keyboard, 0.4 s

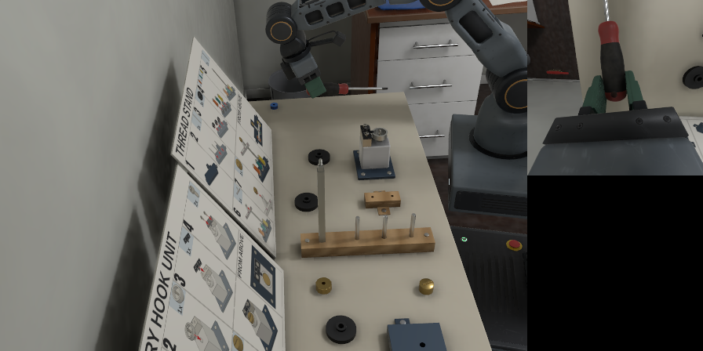R 67 719 1202, 38 92 6, 18 0 -98, 32. Base. Camera 807, -5 63 77, 100 8 0

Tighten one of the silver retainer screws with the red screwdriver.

> r57 s84 k8 q23 j18 x6
